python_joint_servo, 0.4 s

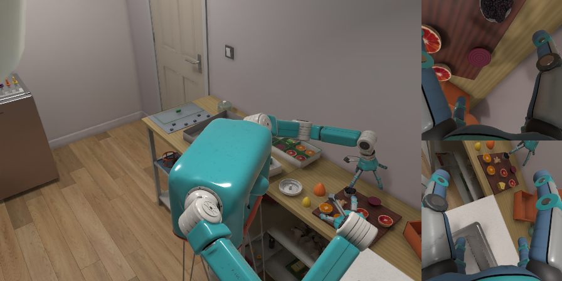R joints 59 44 -22 106 105 -85 67, 427 -96 409, -5 77 -64, 100 3 -4, 126, tips 0 -73 123, 72 0 123, 0 72 123, -72 0 123. L joints 30 59 -18 86 54 -89 -30, 505 504 146, 21 11 -97, -71 70 -8, 126, tips 0 71 123, 96 0 108, 0 -71 124, -96 0 109. Torso joints 525. Base. Camera 370 -912 1172, -35 77 -54, 92 40 -3
right.servo_j([1.022, 0.764, -0.388, 1.855, 1.825, -1.476, 1.172])
right.gripper.move(0.126)
right.move_thumb(0.000, -0.073, 0.123)
right.move_index(0.072, 0.000, 0.123)
right.move_middle(0.000, 0.072, 0.123)
right.move_ring(-0.072, 0.000, 0.123)
left.servo_j([0.523, 1.024, -0.321, 1.502, 0.948, -1.561, -0.520])
left.gripper.move(0.126)
left.move_thumb(0.000, 0.071, 0.123)
left.move_index(0.096, 0.000, 0.108)
left.move_middle(0.000, -0.071, 0.124)
left.move_ring(-0.096, 0.000, 0.109)
torso.move(0.525)
base.move(0.000, 0.000, 0.000)

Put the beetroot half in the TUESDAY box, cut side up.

right.servo_j([1.022, 0.765, -0.388, 1.857, 1.825, -1.476, 1.174])
left.servo_j([0.545, 1.019, -0.423, 1.521, 0.902, -1.456, -0.803])
left.gripper.move(0.097)
left.move_thumb(0.000, 0.056, 0.123)
left.move_middle(0.000, -0.052, 0.124)
left.move_ring(-0.096, 0.000, 0.108)
